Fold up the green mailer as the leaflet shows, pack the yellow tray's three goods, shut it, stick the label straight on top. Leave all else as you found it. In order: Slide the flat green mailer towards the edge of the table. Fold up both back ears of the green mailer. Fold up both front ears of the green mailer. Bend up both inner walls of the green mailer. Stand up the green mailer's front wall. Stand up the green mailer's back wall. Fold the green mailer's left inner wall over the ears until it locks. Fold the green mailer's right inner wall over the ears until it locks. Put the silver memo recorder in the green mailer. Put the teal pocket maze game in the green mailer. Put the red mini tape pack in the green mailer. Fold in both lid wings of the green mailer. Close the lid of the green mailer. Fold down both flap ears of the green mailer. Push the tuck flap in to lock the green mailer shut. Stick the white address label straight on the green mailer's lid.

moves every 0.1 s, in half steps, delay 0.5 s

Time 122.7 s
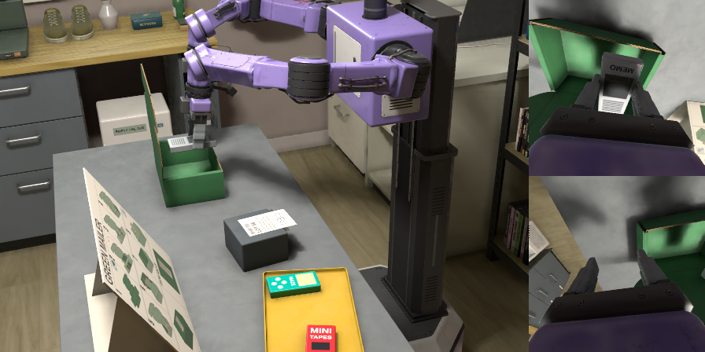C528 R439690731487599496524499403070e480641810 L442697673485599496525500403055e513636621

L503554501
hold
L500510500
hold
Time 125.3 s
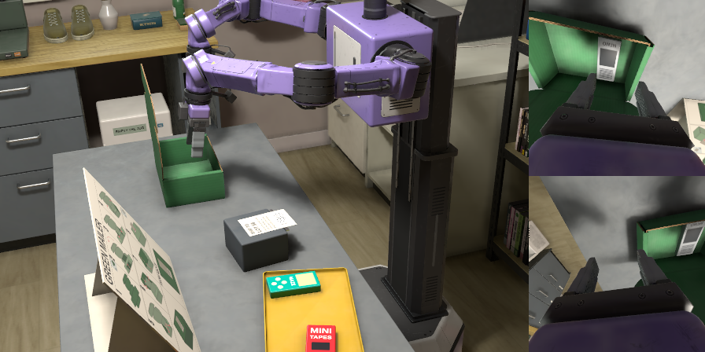C528 R439690732487599496524499403070e480641810 L443697664485599497523500403070e517636614

L569502371
L569502371500502500500
L569500371
L567500372e603522467
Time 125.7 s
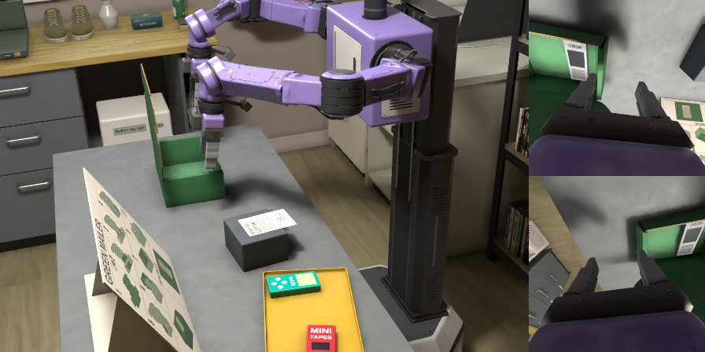C528 R439690731487599496524499403070e480641810 L453696644485599497522501402070e531637600

L567500372499502498500e596528475
L567500372
L567500372499502498500
L567500372
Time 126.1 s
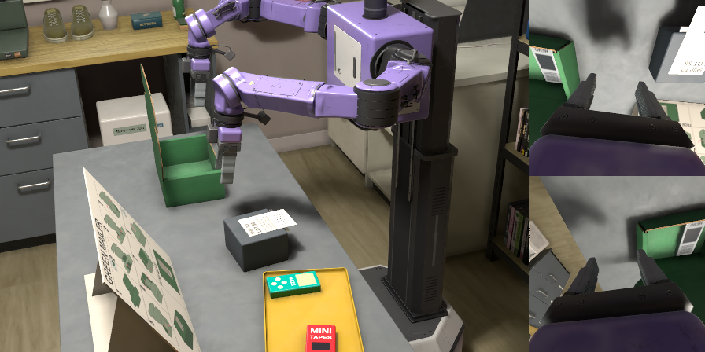C528 R439690731487599496524499403070e480641810 L465696621485599497520501402070e553640588

L568498373500502500500
L568498373
L568500373499502498500
L568502373
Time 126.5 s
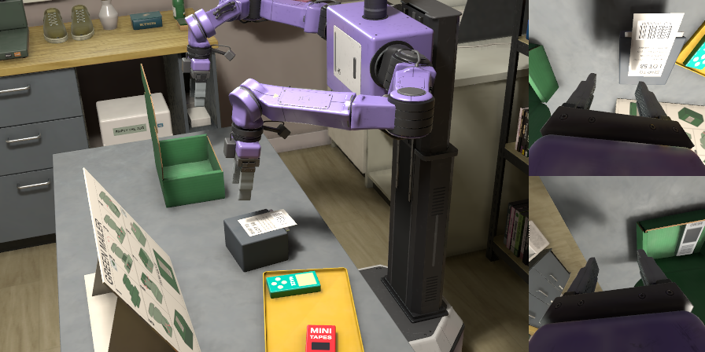C528 R439690731487599496524499403070e480641810 L476696601485599498519501402070e568644584

L567510376497502499500
L566524385498502501500
L555560416
L543588447
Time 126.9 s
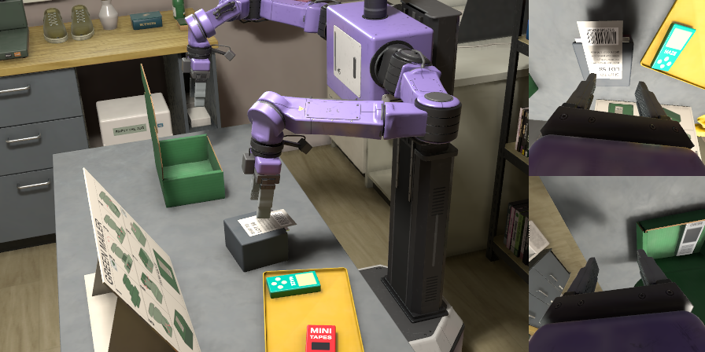C528 R439690731487599496524499403070e480641810 L486695580485599498518501402070e580647584

L527580476
hold
L504520498
hold
